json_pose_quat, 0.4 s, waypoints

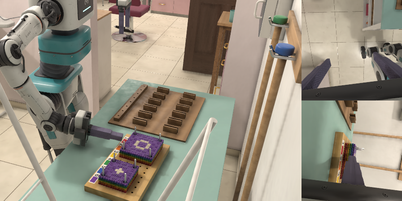R 422 -460 59, 99 7 -15, 15 -3 99, 0. L 241 350 222, 0 0 -100, 0 -100 0, 128. Base. Camera 668 -1453 775, -12 87 -48, 98 17 6
{"right": {"position": [0.422, -0.460, 0.059], "rotation": [0.436, 0.528, 0.543, 0.486], "gripper": 0.000}, "left": {"position": [0.241, 0.350, 0.222], "rotation": [0.000, -1.000, 0.000, 0.000], "gripper": 0.128}, "base": [0.000, 0.000, 0.000]}

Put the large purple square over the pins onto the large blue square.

{"right": {"position": [0.357, -0.446, 0.101], "rotation": [0.437, 0.529, 0.542, 0.486], "gripper": 0.040}}
